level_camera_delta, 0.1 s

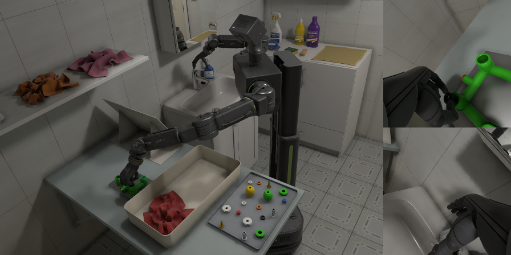R -34 832 1946, 0 100 0, -94 0 34, 81, tips 13 -10 103, 18 89 104, 3 90 105, -11 90 102, -24 88 86. L -388 970 1046, 5 100 4, 83 -6 56, 8, tips 15 -24 91, 15 -52 92, 5 -37 57, -9 -35 51, -18 -34 46. Base. Camera 1038, -6 55 83, 99 11 0

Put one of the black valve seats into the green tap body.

R500500500500500500500t500500500 L499503501500501501497t500498499i501503499m500500500r500500500l500501501 B500500500
